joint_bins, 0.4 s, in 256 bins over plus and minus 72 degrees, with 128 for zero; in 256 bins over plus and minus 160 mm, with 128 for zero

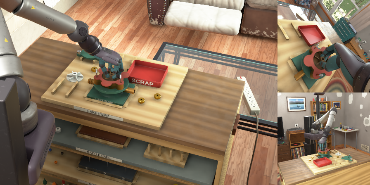R joints -28 52 -60 110 30 19 38, 506 -233 104, 0 -3 -100, 25 -97 3, 10, tips 14 34 124, 23 63 126, 5 56 124, -10 43 56, -22 42 50. Torso joints 785. Camera -941 -431 1107, 80 5 -60, 9 -100 3

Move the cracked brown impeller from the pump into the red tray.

125 125 123 127 126 132 128 0 127 129 128 128 125 127 128 127 127 128 128 128 128 128 128 128
